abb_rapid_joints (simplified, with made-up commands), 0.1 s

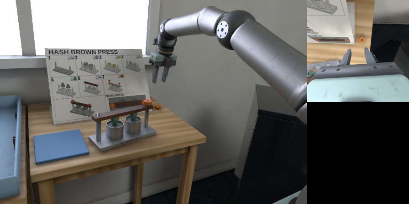R joints 3 60 0 40 2 70 -10, 787 -33 154, 17 2 -98, 11 -99 0, 41. Torso joints 473. Base. Camera -61 463 421, 81 -46 -36, -46 -88 8
MoveAbsJ [2.8,60.2,-0.5,39.8,2.3,70.2,-10.0], v10, fine, tool0;
g_MoveTo 40.7;
Set_torso [473.3];
Set_base [0.0,0.0,0.0];

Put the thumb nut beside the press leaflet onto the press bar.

MoveAbsJ [2.7,60.2,-0.5,39.8,2.2,70.2,-9.8], v150, fine, tool0;
Set_base [0.0,-22.9,0.0];
